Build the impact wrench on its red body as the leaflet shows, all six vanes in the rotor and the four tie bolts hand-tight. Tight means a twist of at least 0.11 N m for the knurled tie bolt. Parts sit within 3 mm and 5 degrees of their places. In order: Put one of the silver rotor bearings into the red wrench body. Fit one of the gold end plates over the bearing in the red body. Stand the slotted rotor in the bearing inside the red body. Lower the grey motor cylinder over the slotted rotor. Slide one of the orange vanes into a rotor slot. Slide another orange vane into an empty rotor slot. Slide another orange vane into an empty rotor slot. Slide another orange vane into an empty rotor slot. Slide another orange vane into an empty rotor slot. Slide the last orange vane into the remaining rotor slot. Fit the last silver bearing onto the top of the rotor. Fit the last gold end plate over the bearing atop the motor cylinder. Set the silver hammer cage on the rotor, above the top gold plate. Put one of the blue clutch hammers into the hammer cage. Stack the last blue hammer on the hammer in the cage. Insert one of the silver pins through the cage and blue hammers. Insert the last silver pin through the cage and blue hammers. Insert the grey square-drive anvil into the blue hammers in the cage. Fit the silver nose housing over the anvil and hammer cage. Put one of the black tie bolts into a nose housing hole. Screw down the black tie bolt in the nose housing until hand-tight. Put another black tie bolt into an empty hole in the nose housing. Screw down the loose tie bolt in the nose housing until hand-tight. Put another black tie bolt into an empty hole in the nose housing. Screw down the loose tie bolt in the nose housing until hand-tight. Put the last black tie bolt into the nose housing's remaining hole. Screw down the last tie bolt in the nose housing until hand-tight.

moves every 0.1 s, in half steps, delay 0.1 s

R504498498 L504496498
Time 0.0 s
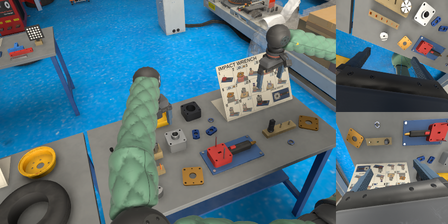C542 R595683491500600500415500447110e704682520 L474674419500600500585500553110e483611292

R504494498 L504492498
R503484501e496492500 L504484498e497484517
R503470501e496478502 L504470498e497470517
R504458498e496466502 L504456498e497458517
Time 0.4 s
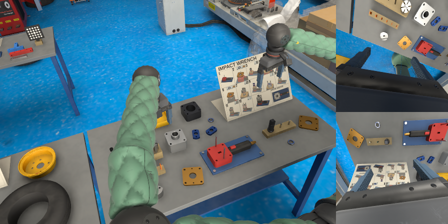C542 R595681491500600500415500447110e704681520 L474672419500600500585500553110e483610292

R504448498e494460501 L504448498e497454517
R504442498e492456502 L503442501e500452518
R502450499e494460501 L503448501e498454519
R504458498e496466502 L504456498e497456517
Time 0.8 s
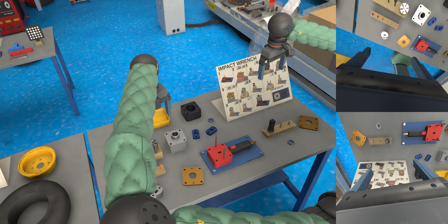C542 R595670491500600500415500447110e704672520 L474661419500600500585500553110e483601292

R504458500e496466502 L504458498e497456517
R504454498e496464500 L504454498e497456517
R502454499e494464501 L504454498e497456517
R502456499e494462501 L502454499e497456517
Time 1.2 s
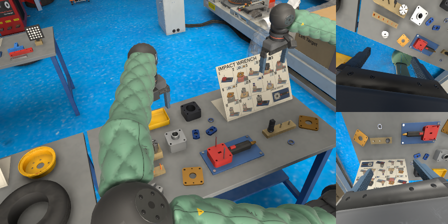C542 R595662491500600500415500447110e704663520 L474653419500600500585500553110e483592292

R504458498e496464502 L503456501e496456520
R504458498e496466502 L504458500e496456520
R504454500e494464501 L504454498e497454517
R504456498e496464500 L504454498e497456517
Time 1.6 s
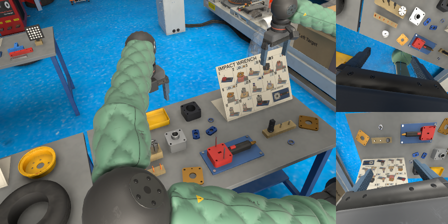C542 R595653491500600500415500447110e704654520 L474644419500600500585500553110e483583292

R504460498e496466502 L504458498e495458518
R504468498e498470501 L504468498e493460519
R503480501e498484501 L504480498e493472519
hold
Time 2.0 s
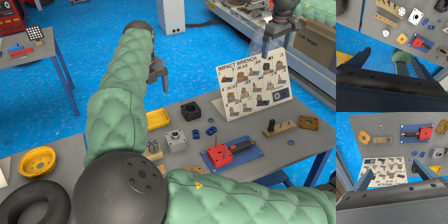C542 R595645491500600500415500447110e704646520 L474637419500600500585500553110e483575292

hold
R504496498
hold
hold
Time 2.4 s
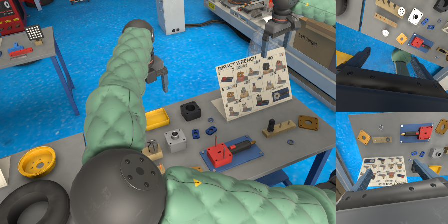C542 R595645491500600500415500447110e704645520 L474637419500600500585500553110e483573292

R509498496500504500500e506496499
R515504490500508500492e521486497
R523526484500512500500e540474492
R528552480501516502485e556468486
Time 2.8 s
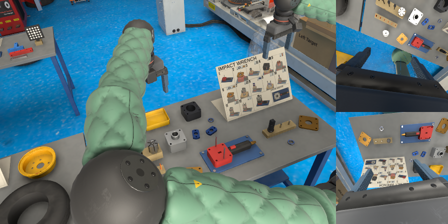C542 R597646490500600500413500450110e707643519 L474637419500600500585500553110e483574292

R535578476501520502500e567472483
R537588475500520500494e559502489
R537594475498520501500e546532493
R535592476498522501493e538542495
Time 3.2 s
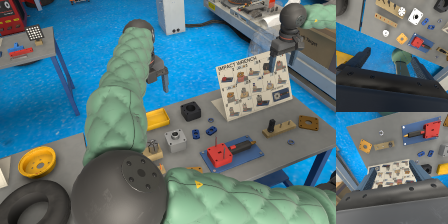C542 R603663485500600500407501463089e720638516 L474636418500600500585500553110e483574292

R536594474500522500500e536548496
R536594474500522500494e535544494
R536592474500522500500 L504496498
R536594474501522502493
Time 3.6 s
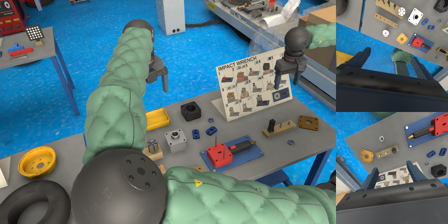C542 R610684480500600500402500479076e729646515 L474637419500600500585500553110e483574292

R534592475501520502500
R537596475498520501494
R536596474498522501500e531544487 Le497498517
R534594475500522500495
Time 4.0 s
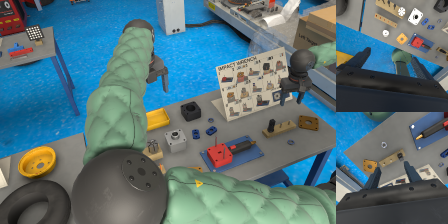C542 R618705474500600500400500494063e736656513 L474636419500600500585500553110e483574292

R533594477500520500500
R532594478500518500496
R526598481500516500500
R521598483501512502500e513544489
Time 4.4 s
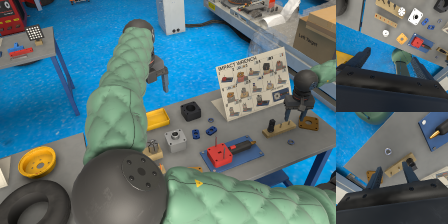C542 R624725470500600500400500508054e743666510 L474636419500600500585500553110e483574292

R516600488501508502500e506544490
R514598491500506500500e505544493
R507580497500504500500e496538495
R504560498
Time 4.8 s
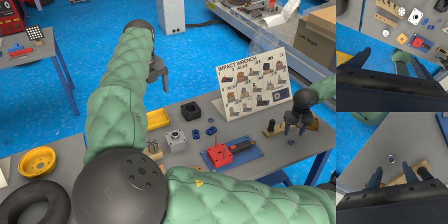C542 R627747468500600500401500514054e745675508 L474636419500600500585500553110e482574292

R502530499
R501510497
R501498497
hold
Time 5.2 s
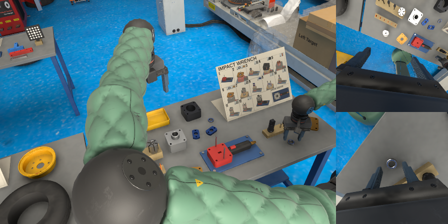C542 R627753468500600500401500515054e745679507 L474636419500600500585500553110e483574292

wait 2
R502496499
hold
R504496498
hold
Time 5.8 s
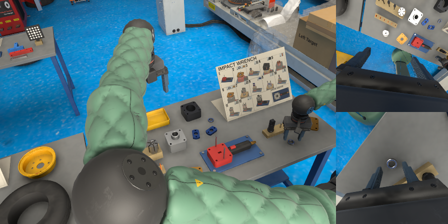C542 R627753468500600500401500515054e745679507 L474636419500600500585500553110e483574292

hold
hold
R501512497
R501526497
R501528497
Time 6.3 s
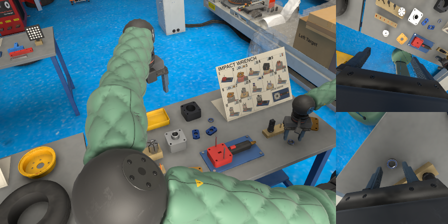C542 R627754467500600500401500515054e745679507 L474636419500600500585500553110e483574292

R500520500
hold
hold
R501498497500500500466
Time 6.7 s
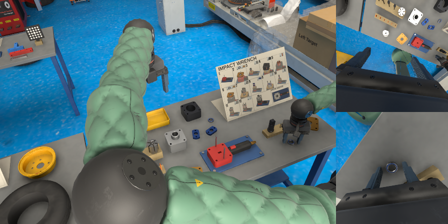C542 R627758467500600500401500515054e745682507 L474636419500600500585500553110e483574292

hold
hold
hold
R502494499
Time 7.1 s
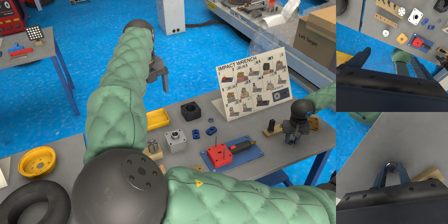C542 R627758467500600500401500515031e744682507 L474636419500600500585500553110e483574292

R495476498
R484456494
R459444489
R434442483e415486536
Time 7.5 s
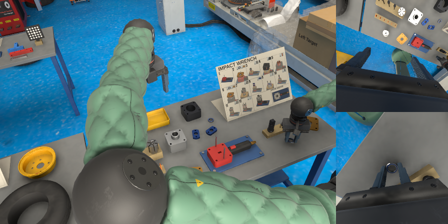C542 R625754467500600500401500515031e743680508 L474636419500600500585500553110e483574292

R415444481
R408450480
R407456478
R406456476
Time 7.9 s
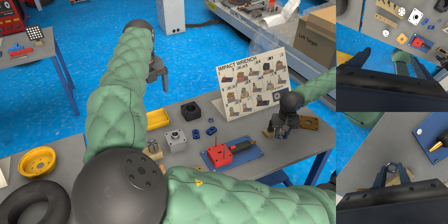C542 R609743463500600500401500515031e723678515 L474637419500600500585500553110e483574292

R406460476
R405462477
R403464478e382492508
R405468479e386484504
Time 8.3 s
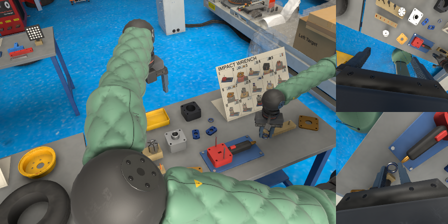C542 R588735459500600500401500515031e698678519 L474636419500600500585500553110e483574292

R402468476e386488499
R403468478
R402466476
R405470477
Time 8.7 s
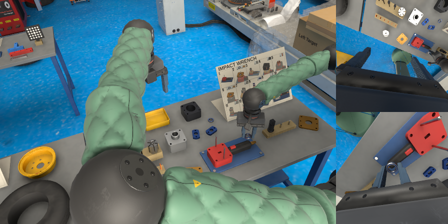C542 R567729454500600500401500515031e675674519 L474637419500600500585500553110e483573292

R403474478
R407480478
R422490480
R442502486
